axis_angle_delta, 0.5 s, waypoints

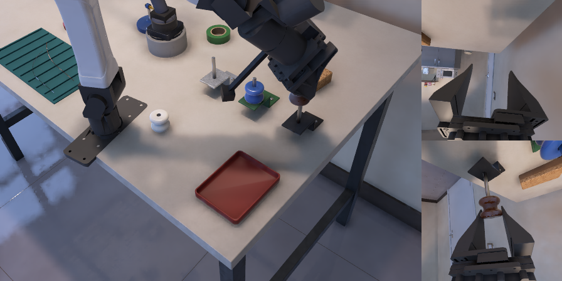R 414 -120 119, 44 56 -70, -78 63 1, 38. L 285 304 112, 81 -6 -58, 14 99 10, 75. Camera 614 -704 636, -40 55 -73, 84 53 -5

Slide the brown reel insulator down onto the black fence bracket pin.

right position: 0.3 0.1 -0.9; rotation: -0.23 0.97 -0.01 0.8; gripper: 2.8
